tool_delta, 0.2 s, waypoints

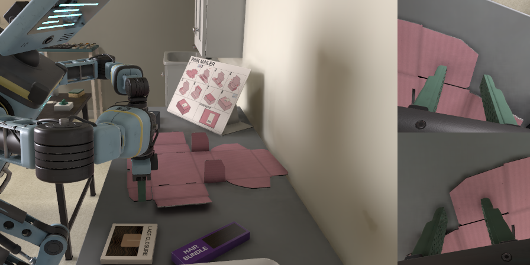R -151 512 885, -3 99 12, -18 -12 98, 45. L -212 513 1250, 3 99 -11, -18 11 98, 45. Base. Camera 538, 1 35 94, 100 -2 0

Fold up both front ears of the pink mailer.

R501500512500500500500 L501499512500500500500 B500500500
